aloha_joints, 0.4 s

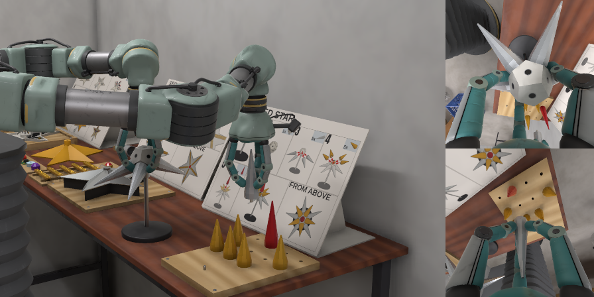R joints 81 44 -70 73 -145 125 -40, 587 -354 160, 1 -1 -100, -92 -38 0, 19, tips 0 -15 147, 16 10 146, -17 10 146. L joints 87 -3 -84 74 -134 117 71, 502 -93 158, 0 0 -100, 84 55 0, 54, tips 0 57 146, 20 -13 146, -20 -13 146. Torso joints 381. Base. Camera -465 -1342 595, 68 69 -25, 72 -70 0
[1.520, -0.046, -1.462, 1.298, -2.341, 2.049, 1.230, 0.38, 0.000, 0.057, 0.146, 0.020, -0.013, 0.146, -0.020, -0.013, 0.146, 1.412, 0.763, -1.227, 1.270, -2.530, 2.181, -0.691, 0.13, 0.000, -0.015, 0.147, 0.016, 0.010, 0.146, -0.017, 0.010, 0.146, 0.381, 0.000, 0.000, 0.000]

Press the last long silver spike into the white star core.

[1.541, -0.042, -1.456, 1.308, -2.329, 2.059, 1.215, 0.27, 0.000, 0.037, 0.146, -0.001, 0.001, 0.135, 0.001, 0.001, 0.135, 1.468, 0.769, -1.273, 1.269, -2.496, 2.195, -0.694, 0.03, 0.000, -0.002, 0.140, 0.000, 0.000, 0.138, -0.003, 0.001, 0.139, 0.381, 0.000, 0.000, 0.000]
